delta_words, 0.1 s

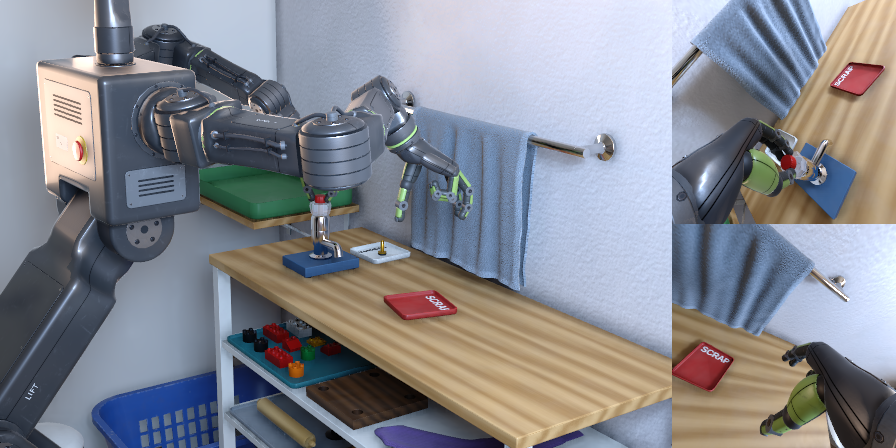R 159 456 1654, -1 100 1, 97 1 26, 92, tips 15 -7 124, 24 101 125, 6 101 125, -10 40 66, -21 39 60. L -33 524 2038, -1 100 1, -100 -1 -4, 16, tips 14 -30 124, 24 -61 126, 6 -61 125, -10 -42 56, -22 -41 51. Base. Camera 681, 0 28 96, 100 0 0

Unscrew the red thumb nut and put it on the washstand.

R right 0 tipaway 0t500500500i500500500m500500500r500500500l501500500 L right 1 up 1 near 1 ccw 22 close 15t503486496i499508497m500507497r500500500l501500500 B500500500
